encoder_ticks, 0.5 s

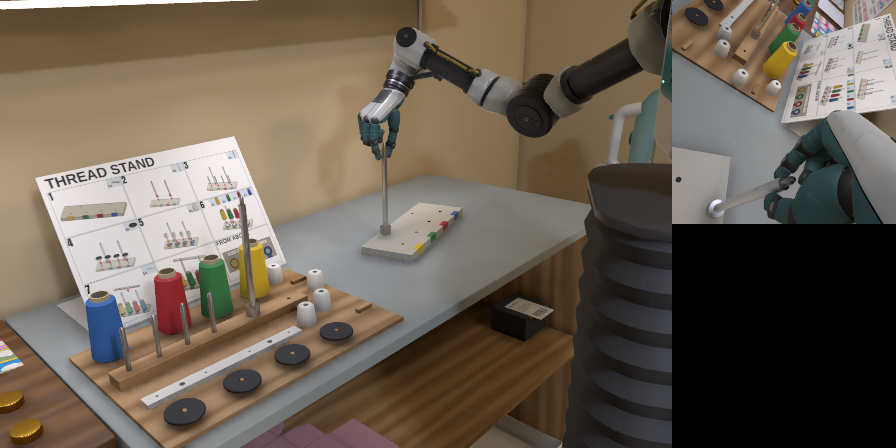R joints 45 36 69 62 -100 -57, 544 -418 213, 0 0 -100, 57 82 0, 4, tips 15 33 124, 16 60 126, 6 44 74, -10 41 66, -22 39 60. Torso joints 452. Base. Camera 232 861 523, 30 -89 -34, -95 -30 -5
2564,2454,2835,2753,907,1395,4,15,33,124,16,60,126,6,44,74,-10,41,66,-22,39,60,452,0,0,2048

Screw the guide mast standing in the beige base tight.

2505,2472,2922,2743,966,1530,0,16,44,122,17,47,123,6,44,72,-10,41,65,-21,39,58,452,0,0,2048
